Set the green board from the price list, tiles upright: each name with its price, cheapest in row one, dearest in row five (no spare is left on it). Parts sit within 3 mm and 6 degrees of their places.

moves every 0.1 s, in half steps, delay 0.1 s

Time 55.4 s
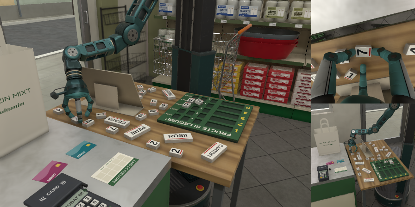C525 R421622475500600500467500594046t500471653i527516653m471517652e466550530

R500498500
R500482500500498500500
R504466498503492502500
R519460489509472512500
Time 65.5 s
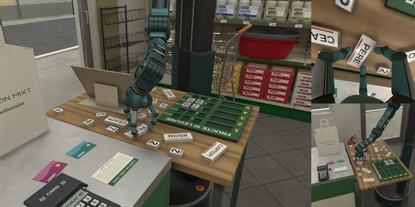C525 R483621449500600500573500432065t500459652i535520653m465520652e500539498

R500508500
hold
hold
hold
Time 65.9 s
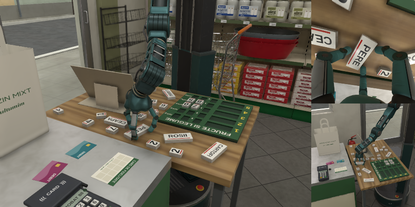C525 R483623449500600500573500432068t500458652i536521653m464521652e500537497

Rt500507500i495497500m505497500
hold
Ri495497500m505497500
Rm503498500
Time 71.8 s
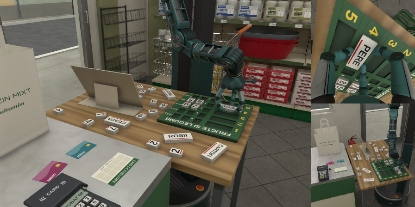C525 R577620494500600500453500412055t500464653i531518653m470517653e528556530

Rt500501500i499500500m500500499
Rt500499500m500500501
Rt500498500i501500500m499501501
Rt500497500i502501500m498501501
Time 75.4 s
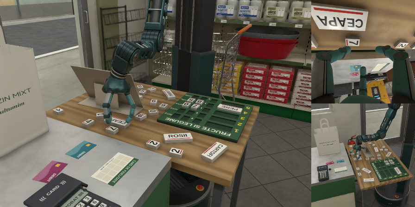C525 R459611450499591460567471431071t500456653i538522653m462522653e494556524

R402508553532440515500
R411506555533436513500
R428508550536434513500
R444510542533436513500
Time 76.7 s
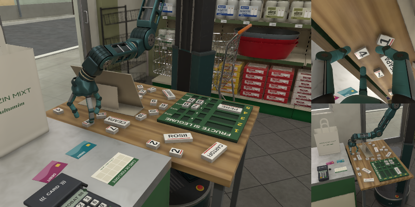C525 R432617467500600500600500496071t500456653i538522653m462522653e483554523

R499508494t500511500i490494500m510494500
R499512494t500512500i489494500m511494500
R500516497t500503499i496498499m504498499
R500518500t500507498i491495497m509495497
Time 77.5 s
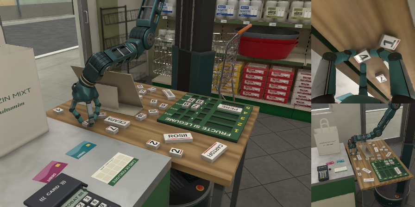C525 R432622467500600500600500495041t500471651i525514651m476514651e483553522

Rt500499501i502501501m498501501
hold
hold
Rt500506500i497498500m503498500
Rt500506500m503498501
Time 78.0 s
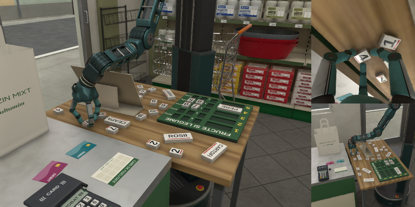C525 R432622466500600500600500495043t500470652i526515652m474515652e483552521

Ri497498500m503498500
Rm503498500
hold
Rm503498500
Rt500501500m505497499
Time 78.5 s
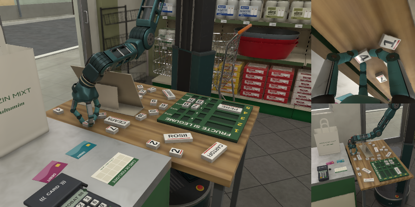C525 R432622467500600500600500495034t500476653i523513652m478513653e483552522

Rt500502500
Ri499499500m505497498
Rt500503499i498499500m505497498
Rt500504499i497498501
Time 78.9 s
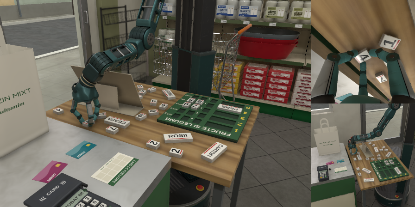C525 R432622467500600500600500495033t500476653i523513652m479512653e483552522

Rt500504498i497498500
R500498500
R500484500
R501468498497506500500
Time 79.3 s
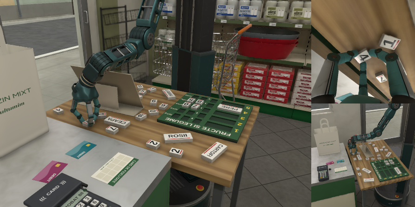C525 R432622467500600500600500495032t500476652i522513653m479512653e483552522

R507462491490528497500
R519466482479550494500
R534470470473566492500
R547476463471572492500
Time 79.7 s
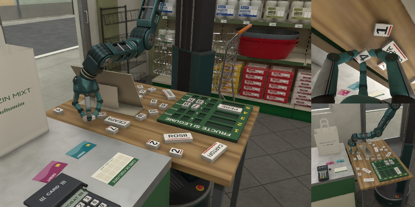C525 R434615464501599489595496470032t500476652i522513653m479512653e483553522

R559482457471574492500
R572492457472574493500
R582500460474572495500
R593504466474570495500
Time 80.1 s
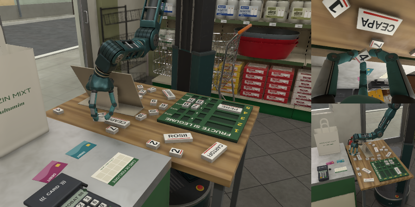C525 R448611454494595469566480427032t500476652i522513653m479512653e488553521

R600504480472566496500
R605502493472562496500
R608500509472558493500
R609498520469554491500
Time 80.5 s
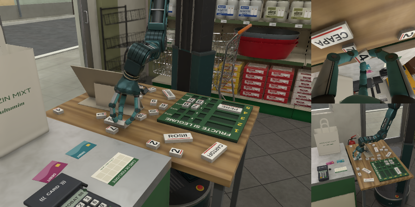C525 R469612450478588457525463411032t500476652i522513653m479512653e497556524

R609498533470552486500
R606496543472548481500
R603496548476544476500
R603496550478542473500
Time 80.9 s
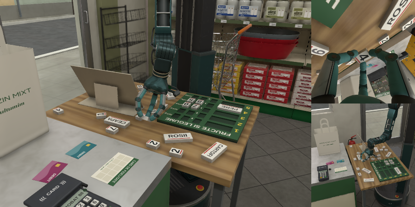C525 R493611458469581450488444418032t500476652i522513653m479512653e505561536

R603496553484542469500
R601496556489542466500
R599498555493542464500
R598498557498542460500
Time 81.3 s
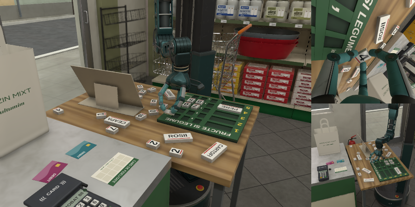C525 R514610470471582451452443433032t500476652i522513653m479512653e507564549

R596498555505544458500
R593498553512546459500
R589500552519550459500
R584504548525554459500
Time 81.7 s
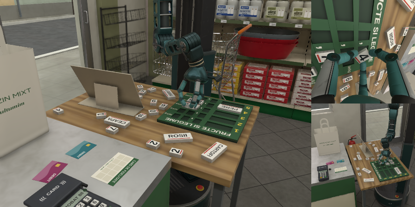C525 R535610482481591464419464453032t500476652i522513653m479512653e507564554

R575510541531556464500
R560514534535556469500
R541514522530548475500
R521514512524536483500
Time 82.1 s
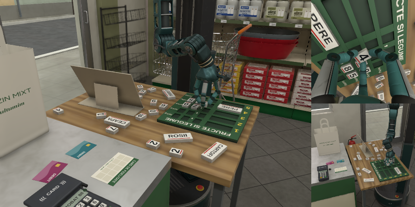C525 R550613492495599491401493485032t500476652i522513653m479512653e507564554

R509512505513520490500
R502512501505508497500
R500510500501502498500
R500508500
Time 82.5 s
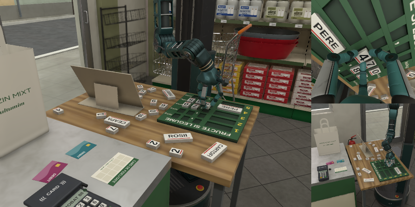C525 R552616493500600500400500498032t500476652i522513653m479512653e508564553

R500504500
hold
hold
R500506500500504500500
R500514503499508502500
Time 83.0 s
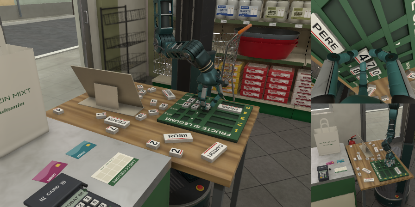C525 R552616493500600500400500498032t500476652i522513653m479512653e508564553

R500518503
R500516503500502500500
R500510500
R500506500
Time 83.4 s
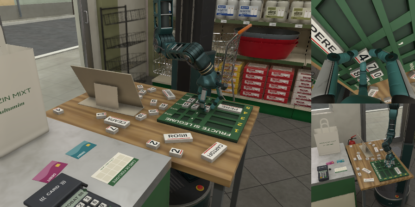C525 R552620494500600500400500502032t500476652i522513653m480512653e507564554

hold
Rt500500501i500500499m500500499
Ri501501499
Rt500501500
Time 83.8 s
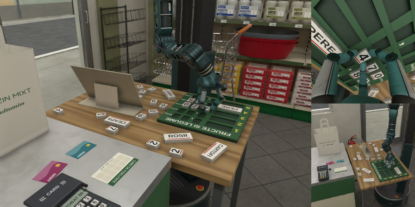C525 R552620494500600500400500502033t500476653i522513653m479512653e507564554

hold
Rt500500499m501500500
Rt500499500m500500501
Rt500498500i501500500m499501500
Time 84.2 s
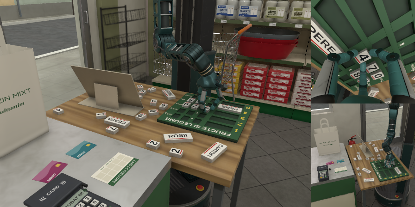C525 R552620494500600500400500502034t500476653i523513652m478512652e507564554

Rt500497500i502501500m498501500
Rt500497500i503501500m497502500
Rt500493500i505503500m495503500
Rt500492500i503502500m495503500
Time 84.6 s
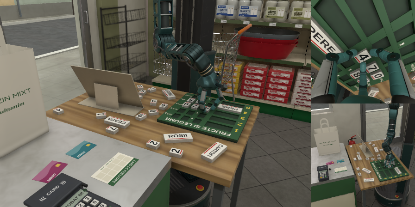C525 R552620494500600500400500502038t500473653i525514652m477513652e507564554

Rm496503500
Rt500499500
hold
Rt500502500
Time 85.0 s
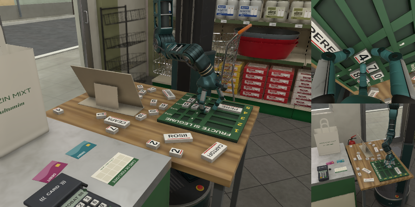C525 R552620494500600500400500502049t500466653i528516652m472516652e507564554

R500496500
R497484500500502500500
R491470498498504499500m501500500
R468468492500512497500
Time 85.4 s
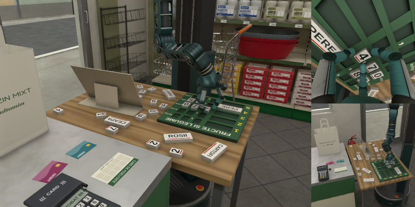C525 R552619494500600500400500502048t500468653i528516652m472516652e507564554

R440474489502524497500
R414484483504534498500
R396492480504542498500
R389498479503546500500
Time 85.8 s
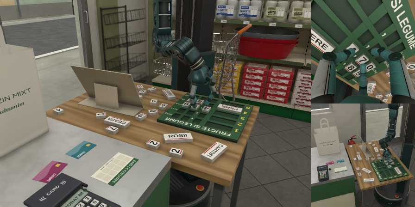C525 R541613491502600501402502518047t500468653i528516652m472516652e505564558

R390502482504546501500
R391502480504546498500
R389502479502546497500
R396502480502544497500
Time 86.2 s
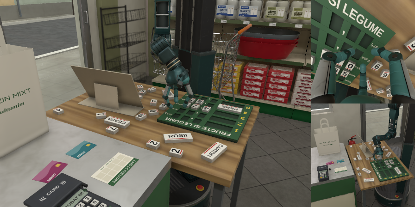C525 R517613487505600503413503550047t500468653i528516652m473516652e505564560

R408502484502538497500
R436506490501528498500
R464510494501516498500
R485510496
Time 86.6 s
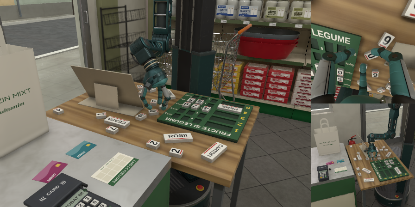C525 R499614484509600502431505572047t500468653i528516652m473516652e504564557

R497508498
hold
hold
hold
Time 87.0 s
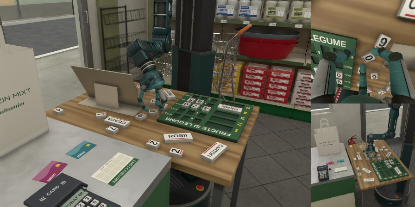C525 R497615483510600502432505574047t500468653i528516652m473516652e504564556

Rt500495500i505503500m495503500
Rt500489500i510506500m490506500
Rt500484500i514508500m486508500
Rt500483500i515509500m485509500
Rt500484500i514508500m486508500
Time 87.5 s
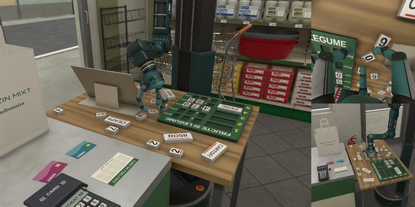C525 R497615484509600502432505573068t500457653i536521653m464521652e504564557

hold
hold
hold
Rm499501500
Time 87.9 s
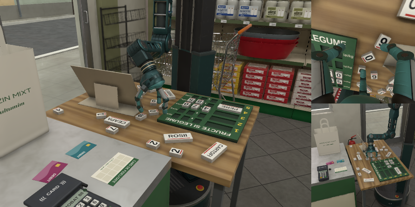C525 R497615484509600502432505573099t500442653i550529653m450529652e504564557

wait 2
R498508499500502500500
R497516500
R497518500
R498514499
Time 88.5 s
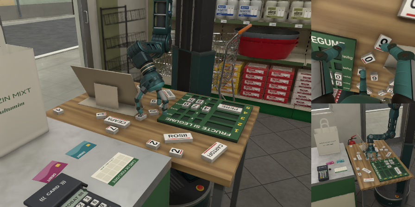C525 R497618484509600502433505574099t500442653i550529653m450529652e504564557

R498508499
R501504498
R505504497
R509504492i501501500
